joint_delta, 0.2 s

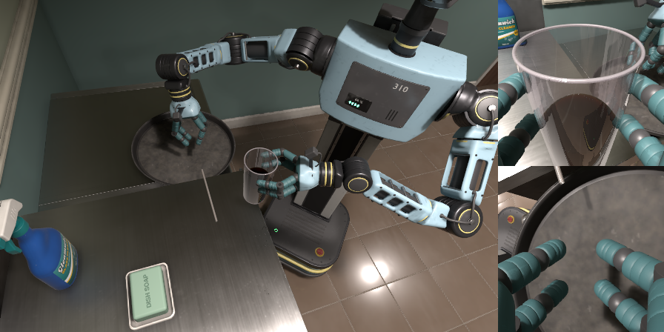R joints -32 60 46 111 -91 98 -113, 351 -446 114, 15 33 -93, 45 -86 -23, 22, tips 19 -19 131, 19 19 131, -19 19 131, -19 -19 131. L joints 43 19 -65 114 -142 33 -79, 422 -183 204, 33 -92 -21, -94 -34 0, 71, tips 19 42 131, 19 -45 131, -19 -41 131, -19 38 131. Torso joints 712. Camera 850 -74 785, -58 -21 -79, -45 89 10

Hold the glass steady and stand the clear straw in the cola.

R547616395416577481478501t500500500i500499500m500500500r500500501 L489444461507477512498485t500481498i500531496m500531493r500470493
